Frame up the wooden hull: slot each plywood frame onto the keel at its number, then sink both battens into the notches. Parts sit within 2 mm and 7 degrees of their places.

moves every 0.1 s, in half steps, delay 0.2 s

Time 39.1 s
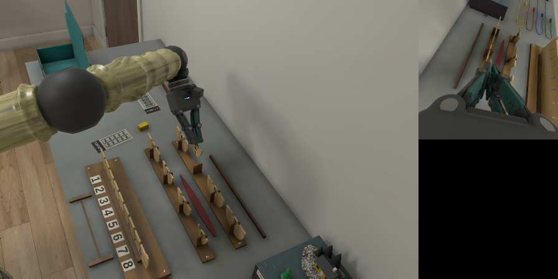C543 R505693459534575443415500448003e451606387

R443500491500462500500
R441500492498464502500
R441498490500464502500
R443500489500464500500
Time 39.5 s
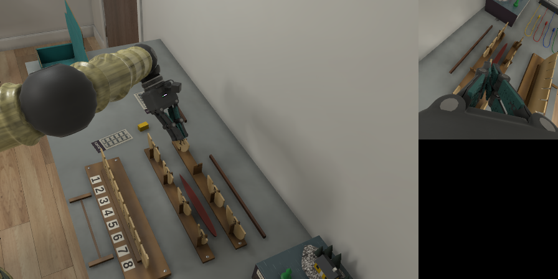C543 R493689456549574455432500426003e450597375

R443500489500464500500
R443502491500462500500
R441500492500462502500
R441500490500464502500
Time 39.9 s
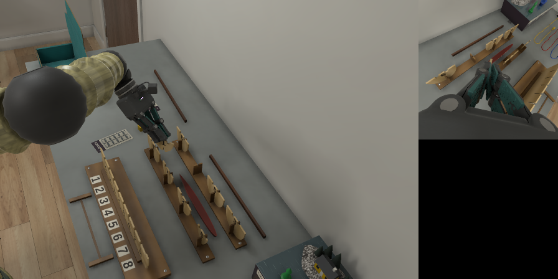C543 R480689454560574471456500410003e449591365

R443498489500464500500
R443500491498462500500e498498454
R441500492500462500500
R441500490500464500500
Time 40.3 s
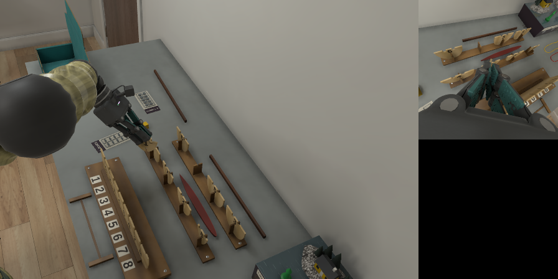C543 R467689452566574489483500401003e448588356

R441498490500464500500
R441500492500462500500
R441502492500462500500
R443502489500464502500
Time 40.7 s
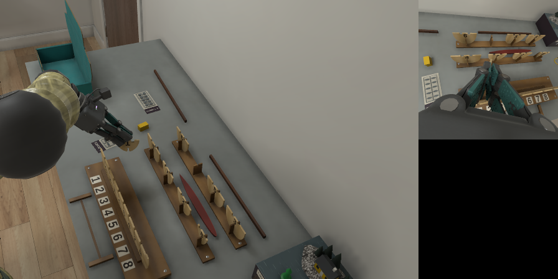C543 R454689450566574508512500401003e447588346

R449504491500468502500
R457508492500472500500
R470514497500480500500
R484516500500490500500
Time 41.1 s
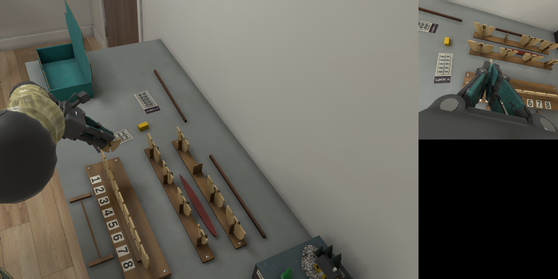C543 R442690448562574525538500407003e446588336

R494512501
hold
hold
hold
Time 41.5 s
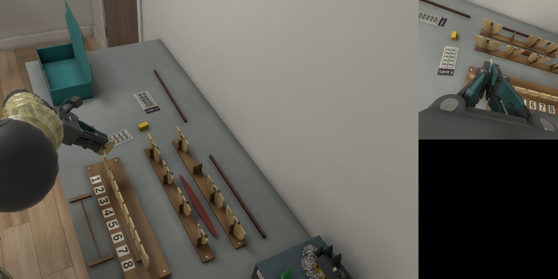C543 R439693447560574530544500410003e447590335

hold
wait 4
R500508498498498500500
R500518496
R500530498498500500500
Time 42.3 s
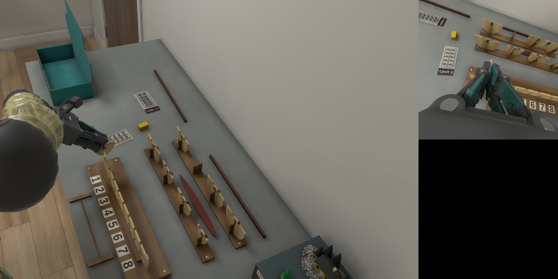C543 R439693447560574530544500410003e447590335

R500538500
R500542500
R500540500
R500536500
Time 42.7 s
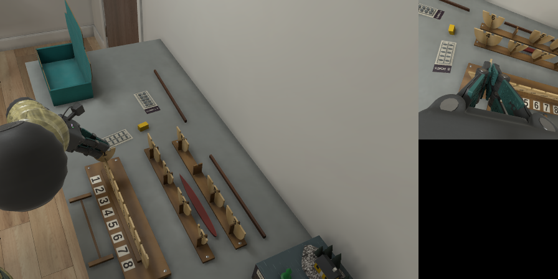C543 R439700447560575529544499410003e449593337

R500528500500500500516
R500516500
hold
R498498500
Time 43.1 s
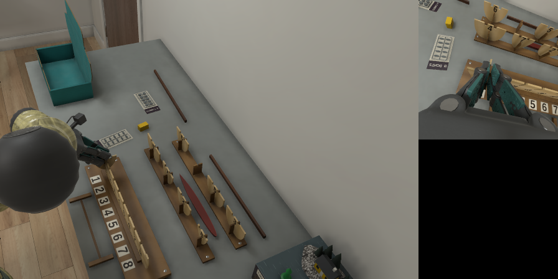C543 R439707447560575529544499410017e451598340

hold
hold
hold
hold
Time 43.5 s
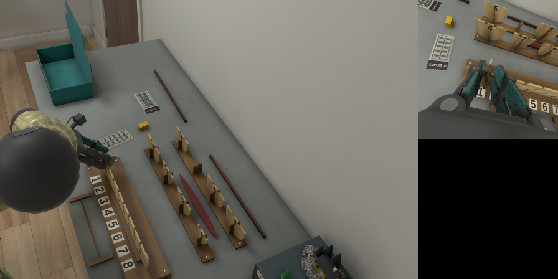C543 R439707447560575529544499410022e451599340

R500480500
R502460500500502500500
R517454492500514502500
R537462484500526502500
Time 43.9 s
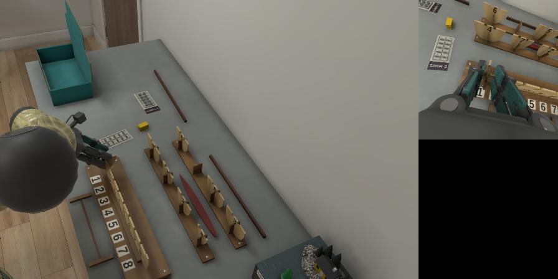C543 R439704447560575529544499410022e451598340

R549478483500534502500
R550494481500538502500
R550500479500538502500
R550500479500538500500
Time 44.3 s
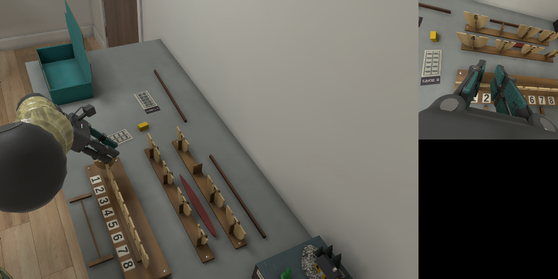C543 R448698443563576516525500403022e449593337

R550500479500538500500
R550502479500538502500
R550500479500538502500
R550500479500538500500
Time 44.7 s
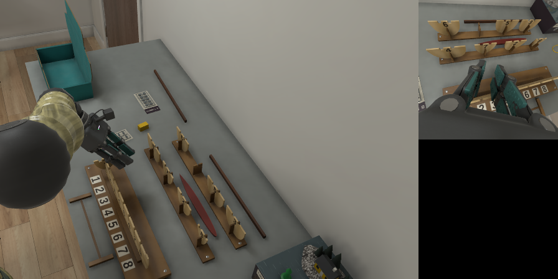C543 R459698439564577498496501400022e449594339

R550500479500538500500
R550500479500538502500
R548500479500538502500
R548500479500538500500
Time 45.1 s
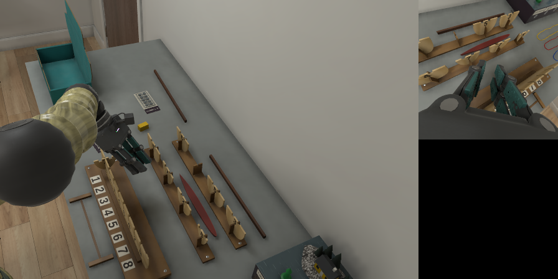C543 R470698434560577480467501406022e450595341

R548500481500538500500
R550500481500536502500
R550500479500536502500
R548500479500538500500
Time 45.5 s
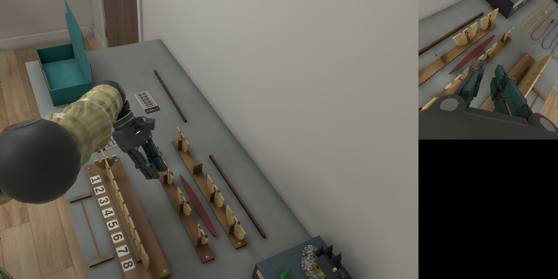C543 R483699429549578462439500421022e452598344

R548500479500538500500
R548502481502536500500e509522509
R544512482500534500500
R538526482500530502500
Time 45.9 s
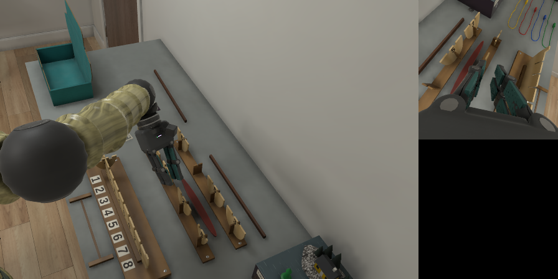C543 R493699424538579451421500439022e453600346

R525542490500520500500
R512552497
R502544500500502500500
R500530500
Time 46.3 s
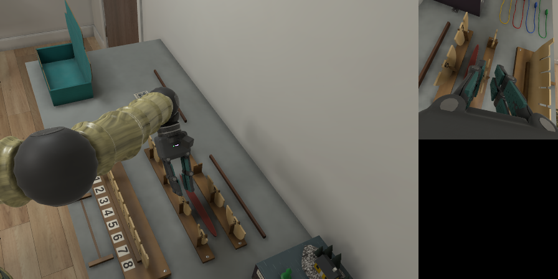C543 R500706421527579445410499456022e455606349

R498516500
hold
hold
hold
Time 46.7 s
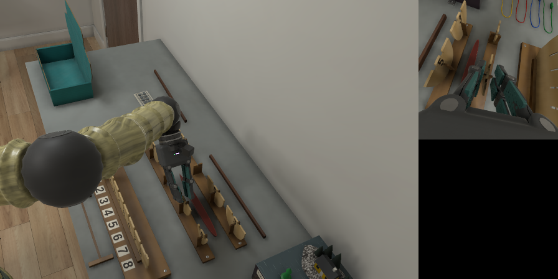C543 R500712421526579445410499456022e456610351

hold
R500498500500500500478
hold
hold
R498500502
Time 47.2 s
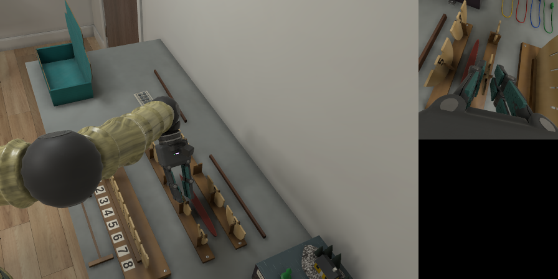C543 R500712421526579445410499456016e456609351

hold
hold
R498480500
R498456500
R496430500
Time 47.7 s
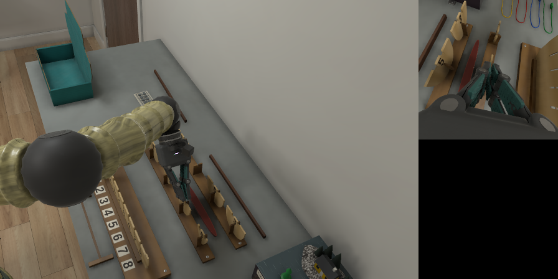C543 R500712421526579445410499456003e456609351

R494414503500496500500
R484414506500486500500
R471424509500478500500e485464469
R461452510498470500500
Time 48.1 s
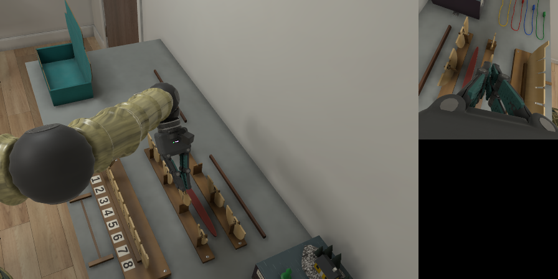C543 R500698422527579445411500455003e454603348

R455484512498464500500
R455500514500462500500
R453500515500462500500
R453500513500462500500
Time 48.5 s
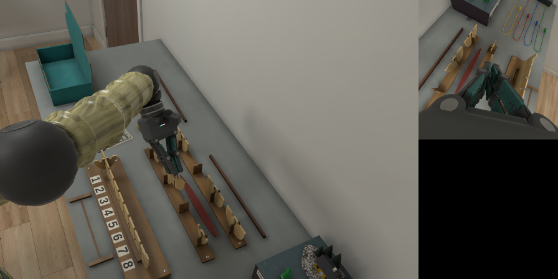C543 R492688424539579453423499436003e451596341

R453500513500462500500
R453500513500464502500
R453500515500464502500
R453498515500462502500
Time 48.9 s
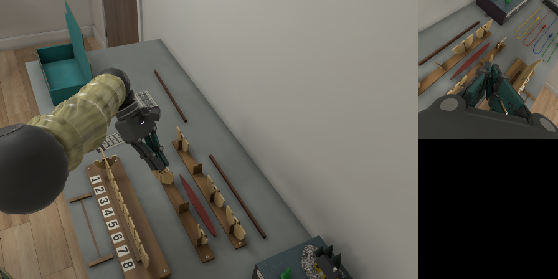C543 R482688427551579466445500416003e449594336

R453500515500462500500
R453500513500462500500e495506472
R453500515500462500500
R453498515500462500500
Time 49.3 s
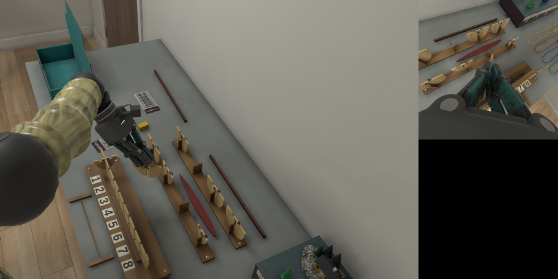C543 R471688430558579482471499404003e448593331

R451498515500462502500
R451500515500462502500
R453500513500462500500
R453500513500462500500
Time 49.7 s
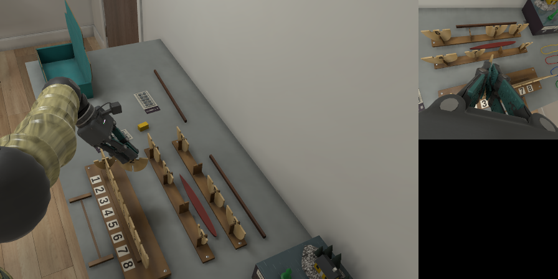C543 R461688433561580499500499400003e446593325

R453500515500462502500
R457504512500466502500
R463508510500472500500
R477514508500480500500
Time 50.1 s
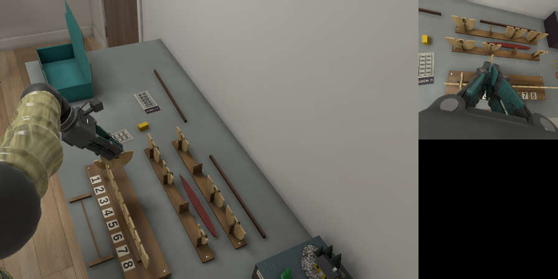C543 R450688436558580517529499404003e445594319

R486518505500488502500
hold
R498502500
hold
